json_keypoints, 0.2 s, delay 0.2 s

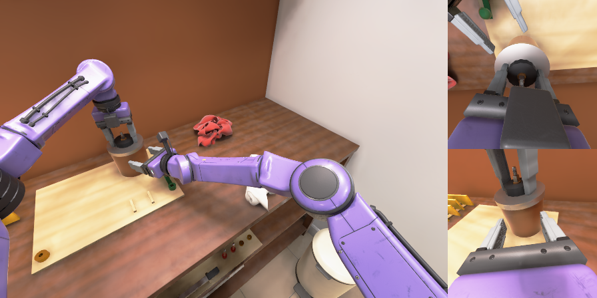R 595 290 90, 45 85 -26, 88 -47 0, 72. L 631 355 136, 0 0 -100, -36 93 0, 58. Base. Camera 134 2 531, 76 3 -65, 3 -100 0
{"right": {"points": [540.8, 187.6, 121.2, 554.9, 311.6, 90.3, 635.8, 268.3, 89.9]}, "left": {"points": [630.8, 355.0, 256.3, 616.6, 391.2, 136.2, 644.6, 318.4, 136.3]}, "base": [0.0, 0.0, 0.000]}

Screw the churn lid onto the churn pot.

{"right": {"points": [541.8, 188.2, 120.4, 555.8, 312.1, 89.4, 636.7, 268.8, 89.0]}, "left": {"points": [631.9, 357.0, 253.7, 650.6, 385.1, 133.7, 613.2, 328.3, 133.8]}}
